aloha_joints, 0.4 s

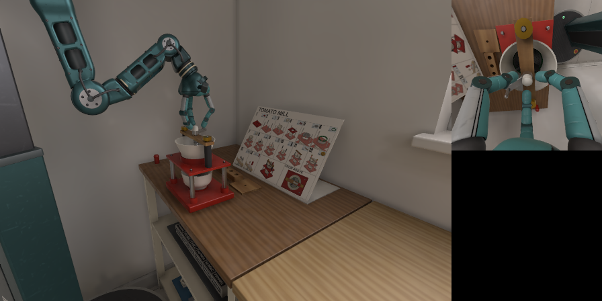R joints 35 2 126 -18 -92 -157, 334 -221 258, 0 1 -100, -43 90 1, 36, tips 0 -26 152, 23 13 152, -23 13 152. Torso joints 843. Base. Camera -294 -672 420, 83 45 -32, 47 -88 -1
[0.614, 0.033, 2.194, -0.318, -1.601, -2.744, 0.24, 0.000, -0.026, 0.152, 0.023, 0.013, 0.152, -0.023, 0.013, 0.152, 0.843, 0.000, 0.000, 0.000]

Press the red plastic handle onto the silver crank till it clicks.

[0.473, -0.042, 2.338, -0.300, -1.650, -2.766, 0.25, 0.000, -0.027, 0.152, 0.023, 0.013, 0.152, -0.023, 0.013, 0.152, 0.843, 0.000, 0.000, 0.001]
